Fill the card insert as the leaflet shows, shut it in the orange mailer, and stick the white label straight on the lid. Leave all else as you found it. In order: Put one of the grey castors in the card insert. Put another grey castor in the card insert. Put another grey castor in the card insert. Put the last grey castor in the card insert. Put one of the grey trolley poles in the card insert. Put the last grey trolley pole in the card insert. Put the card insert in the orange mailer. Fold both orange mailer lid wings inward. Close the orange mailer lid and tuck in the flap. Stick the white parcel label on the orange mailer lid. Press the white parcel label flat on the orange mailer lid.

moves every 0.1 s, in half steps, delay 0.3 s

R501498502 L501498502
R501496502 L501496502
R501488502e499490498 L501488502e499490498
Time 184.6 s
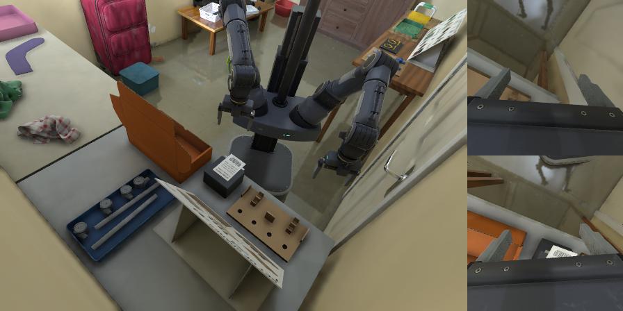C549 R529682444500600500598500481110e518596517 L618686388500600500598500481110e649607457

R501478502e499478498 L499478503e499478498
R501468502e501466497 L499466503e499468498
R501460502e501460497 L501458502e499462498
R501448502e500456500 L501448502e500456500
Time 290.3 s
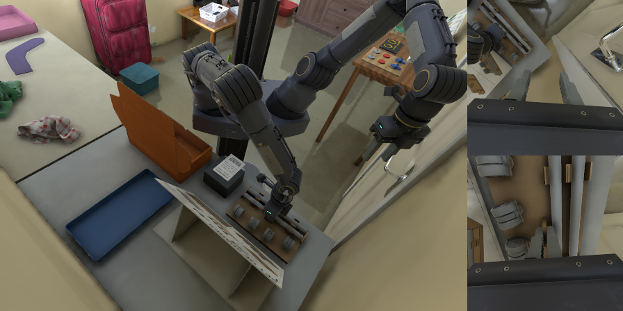C549 R565709358500600500563500577005e518589377 L615621361500600500600500508046e625544437

R495460504e478476504
R490422507
R483396511
R476398518
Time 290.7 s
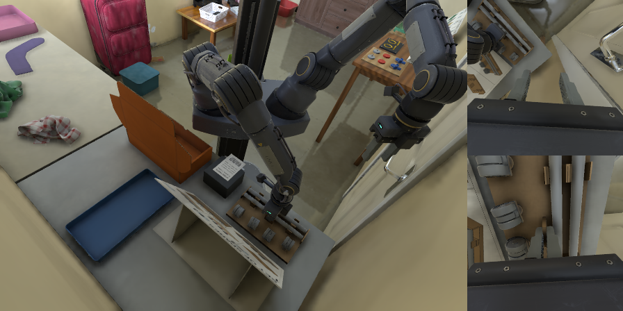C549 R565707359500600500563500577005e517588377 L615621361500600500600500508046e625544437

R470398520
R469398521
R466400521
R467400523
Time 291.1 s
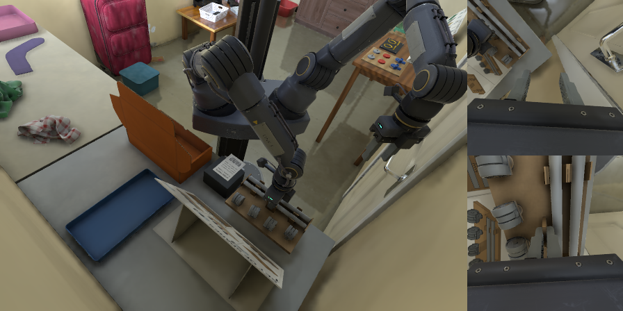C549 R560686361500600500563500577005e508573383 L615621361500600500600500508046e625544437

R464400522
R464400525
R462404526
R462404526e444460555
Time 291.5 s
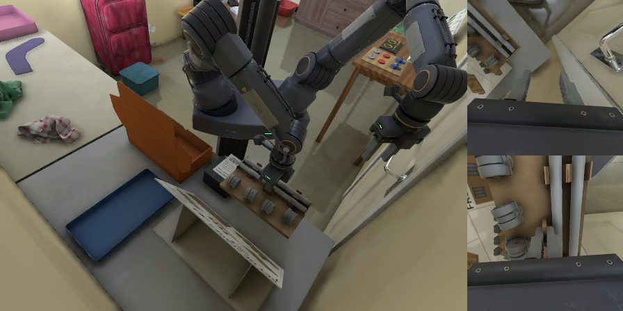C549 R554665365500600499563500577005e497559393 L615621361500600500600500508046e625544437

R458406527
R456408528
R459418529
R465434524
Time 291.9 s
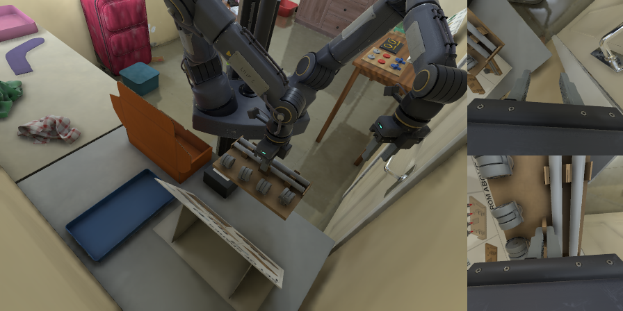C549 R546646370500600500563500577005e485550405 L615621361500600500600500508046e625544437

R478460514
hold
hold
hold
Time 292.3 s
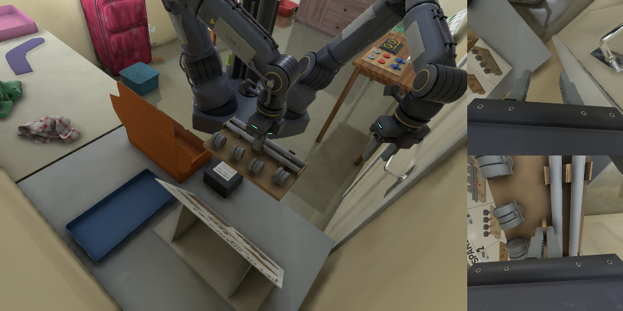C549 R538633375500600500563500577005e478545416 L615621361500600500600500508046e625544436

hold
hold
B498500497
B493499490
B485498478
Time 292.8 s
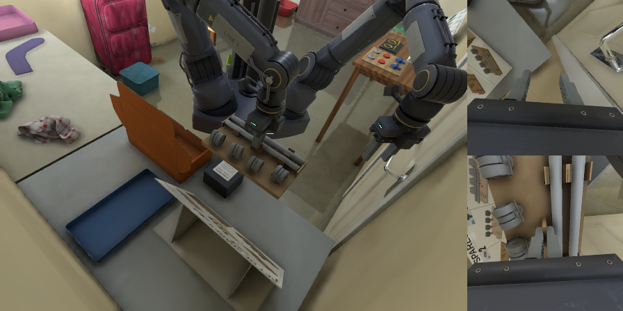C549 R538632375500600500563500577005e478545416 L615621361500600500600500508046e625544437

B476497465
B468496454
B462495445
B456495436
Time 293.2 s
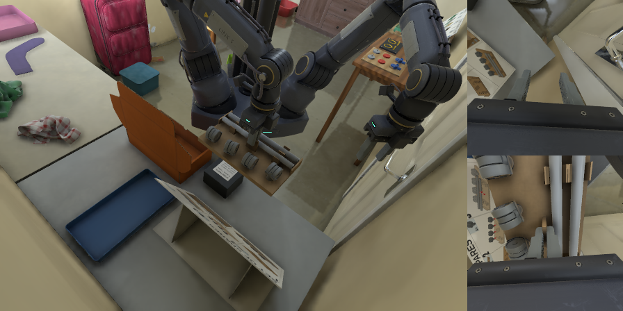C549 R532633380500600500568500573005e474545425 L607621362500600500600500502046e622544438

B450496427
B448496424
B445495420
B443495417
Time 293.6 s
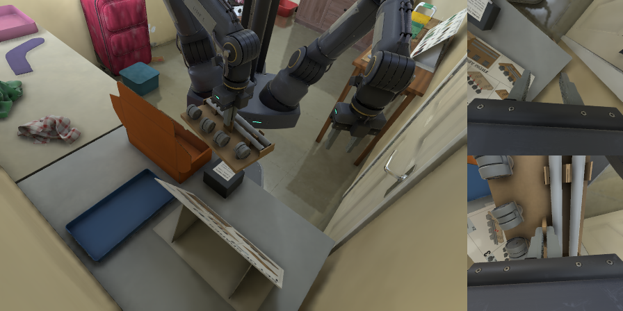C549 R513632401500600500580500560005e464545456 L584621370500600500599500484046e612544442

B443495417
B445495419
B449495425
B452496430
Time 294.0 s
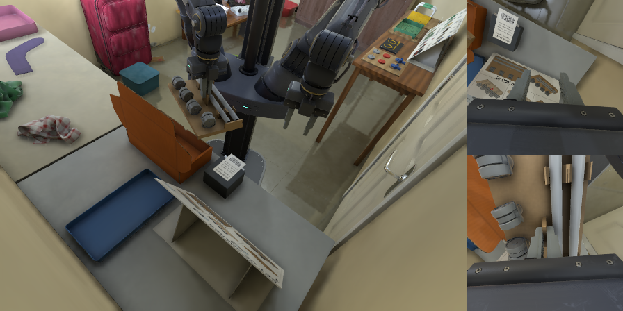C549 R495632433500600500592500540005e460545497 L557621386500600500592500462046e601544449

B458496439
B464496448
B471496458
B479497468
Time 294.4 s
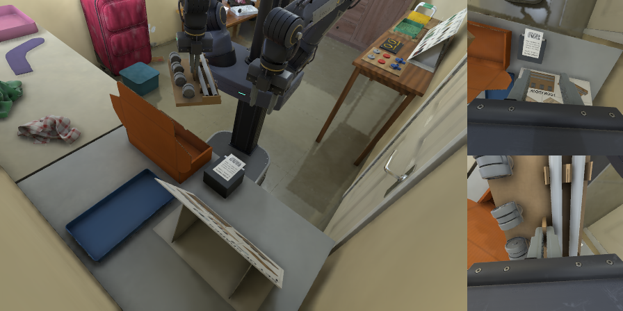C549 R486632464500600500598500521005e464545533 L537621405500600500583500444046e592545458

B488498481
hold
hold
hold
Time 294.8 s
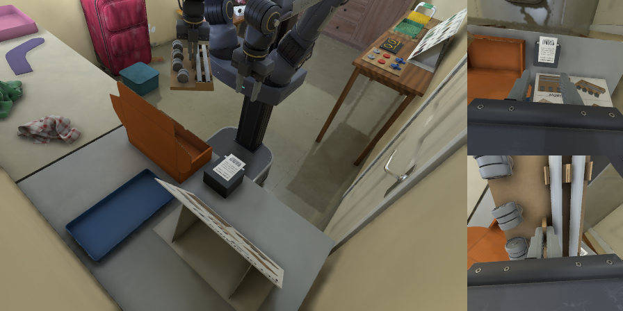C549 R484632478500600500599500511005e469545550 L529621416500600500577500436046e589545462

hold
hold
E504499
E523493
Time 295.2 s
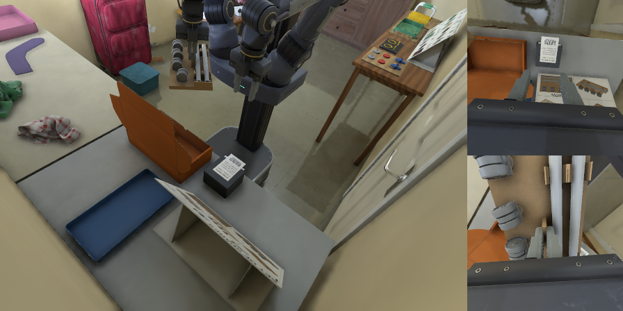C549 R483633478500600500599500511005e469545550 L529621415500600500577500436046e589544462

E554482
E590471
E617462
E628459
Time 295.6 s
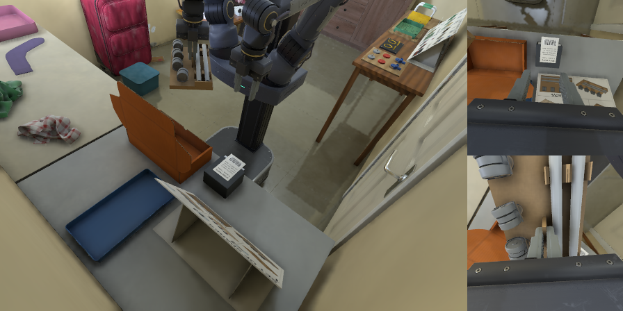C549 R484632478500600500599500511005e469545550 L529621415500600500577500436046e589544462

E620462
E595470
E558482
hold
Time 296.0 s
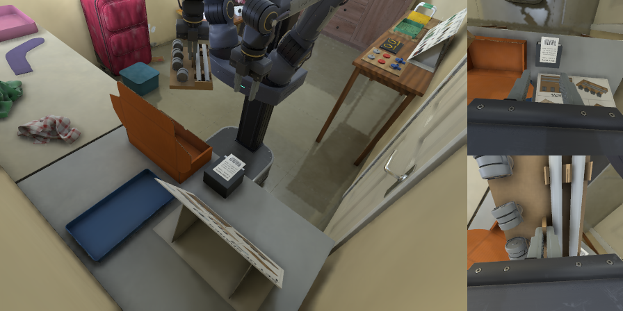C549 R484632478500600500599500511005e469545550 L529621415500600500577500436046e589544462

hold
hold
hold
hold
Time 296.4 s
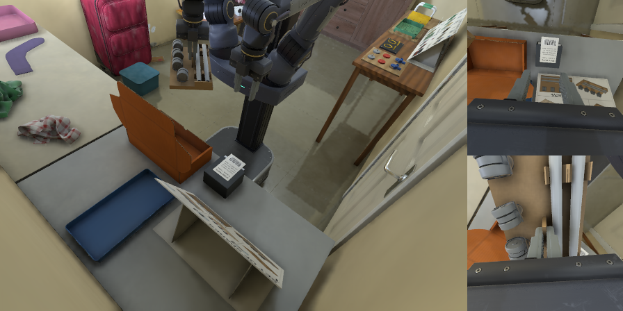C549 R484632478500600500599500511005e469545550 L529621415500600500577500436046e589544462

hold
R490526480500488500500
R481552459500476500500
R473572445500470500500
R473572442500470500500
R475574444500468500500
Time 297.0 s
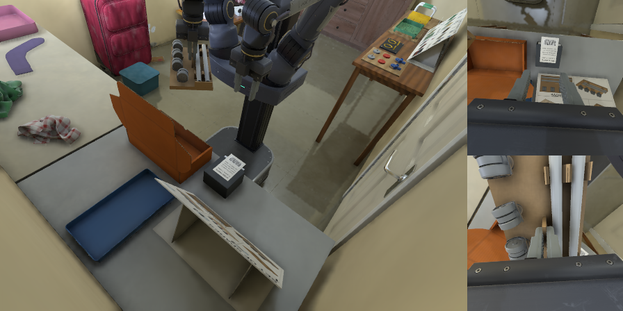C549 R482636476500600500599500517005e466548544 L529621416500600500577500436046e589544462

R475572444498468501500
R473572442497468500500
R473572442498468501500
R473572442498468501500
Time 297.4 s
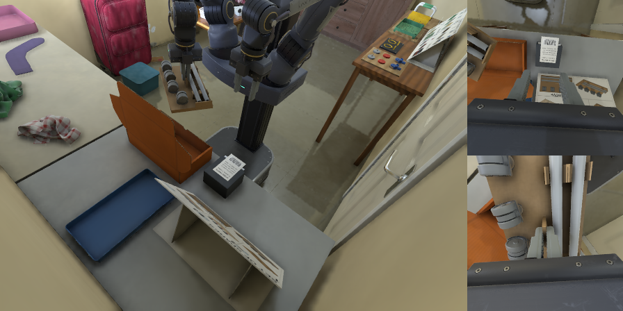C549 R477651464500600501592499538005e461558529 L529621415500600500577500436046e589544462

R473572442498468501500
R472572443500468500500
R473572445500468500500
R478562451497472500500
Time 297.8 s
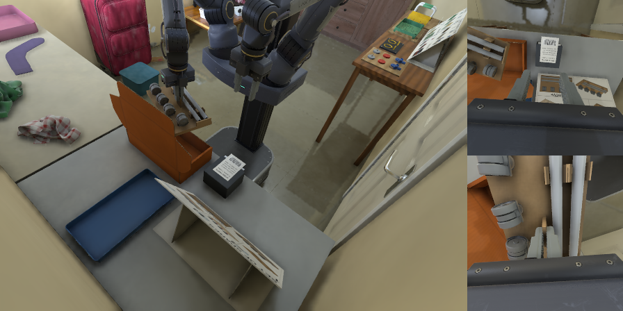C549 R472667451500600501581499558005e457571516 L529621415500600500577500436046e589544463

R481550459497476500500
R487528477498486501500
hold
hold
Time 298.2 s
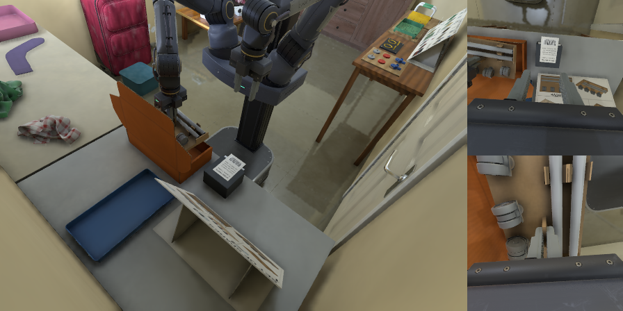C549 R467681440501600501567499574005e455585506 L529621415500600500577500436046e589544463

hold
R497514500
R496534498498500501500
R496552501e493536488
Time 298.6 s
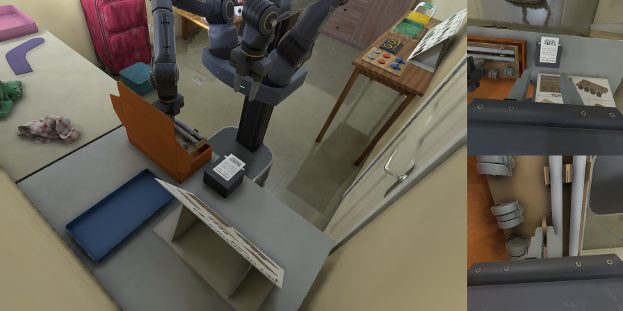C549 R466683438500600500564499577005e456586505 L529621415500600500577500436046e589544463

R498556501e492542486
R498560501
R500558500
R500552500
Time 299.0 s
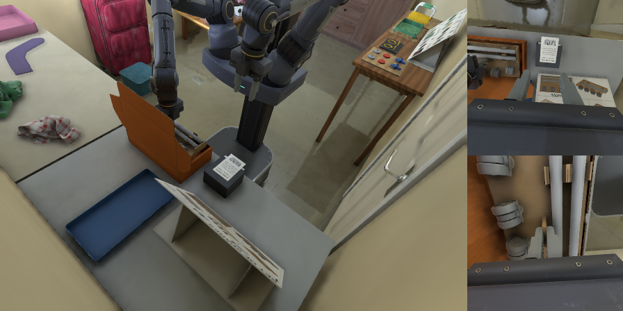C549 R466692437500600500564500577005e455593503 L529621415500600500577500436046e589544463

R500540500
R498532501
R497524500500500500513
R498514501
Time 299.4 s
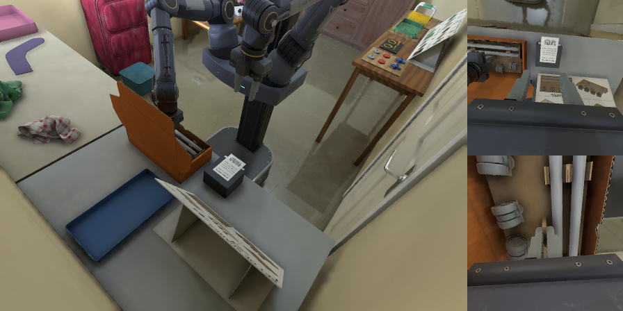C549 R465703437500600500564500577005e455600500 L529621415500600500577500436046e589544463

hold
hold
R501498502
hold
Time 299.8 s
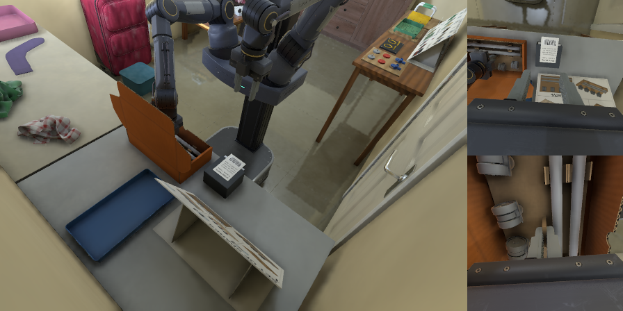C549 R465708437500600500564500577012e455603499 L529621415500600500577500436046e589544463

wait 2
R504452505 L486514488504520509484
R503408510499500498512 L472532473509540518500
R489382529494500495500 L464546462512554526500
R474386555490500490500 L457552457513562530500
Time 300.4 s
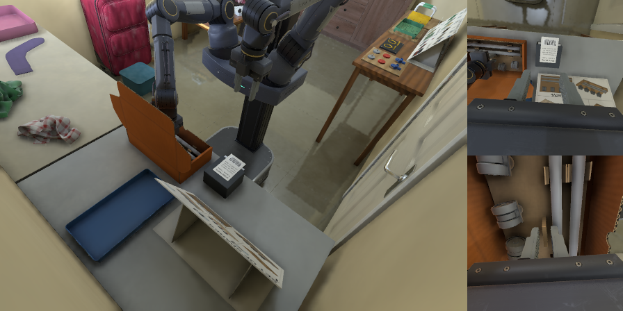C549 R465707437500600500564500577018e455601500 L528621415499600500576501435046e589545461

R460398576489500486500 L453554455510564533500
R451408588487500483500 L454556452507564535500
R444412591484500479500e445452638 L450560448503564540500
R437416589481500479500e453466642 L449562446502564542500
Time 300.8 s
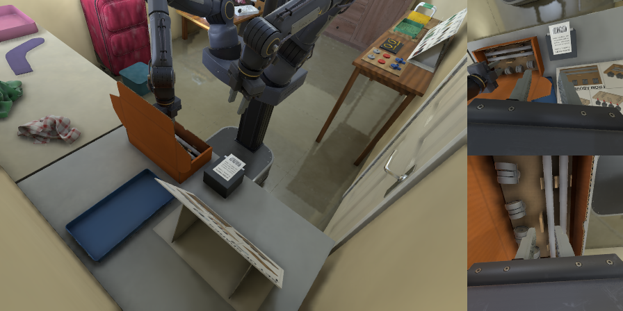C549 R462685444504600495564501577030e448583515 L521631407483598513543519412030e585553449

R425422580480500477500e461486633 L449560446498560544500
R411428571481500475500e467504621 L452560446497558545500
R394436556478500471500e465528602 L453558448494558548500
R387448536475500471500e461552570 L454552452492554549500
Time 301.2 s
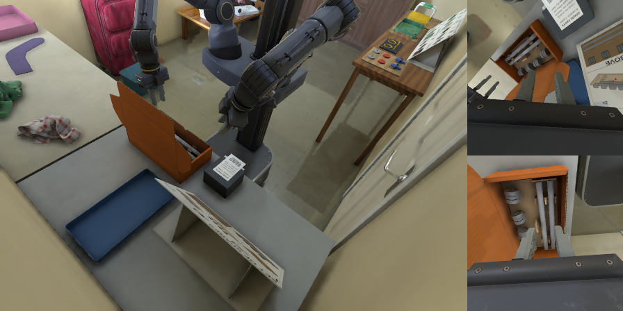C549 R450667461518597484564501577030e438574543 L511644395466590527494526404030e583570432

R379472507473500471500 L457548460491548547500
R376494479471500469500 L461548469492542542500
R398516459477498473500 L468540491494524525500
R418526455480500477500 L473534511497510512500
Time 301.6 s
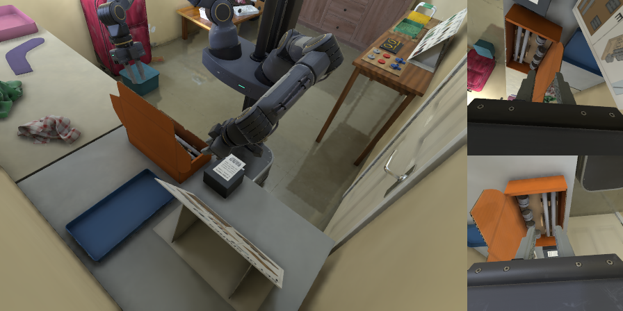C549 R428655470536588470564500577030e430583559 L501655384451577540450512414030e577595420

R444530452485500484500 L479524519
R474540457490502490500 L490516513
R506544462495500496500
R514530479
